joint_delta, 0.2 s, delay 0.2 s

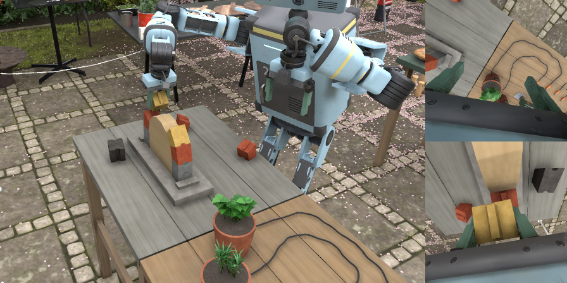R joints 124 40 -108 92 -82 94 -25, 510 -274 1056, -6 -19 -98, 96 -28 0, 55. L joints 120 41 -72 96 104 -115 60, 459 224 1219, 0 0 -100, 0 100 0, 110. Torso joints 477. Base. Camera 1400 750 1771, -64 -54 -55, -66 75 3

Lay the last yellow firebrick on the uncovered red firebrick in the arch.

R490475497446491505487490 B500500500
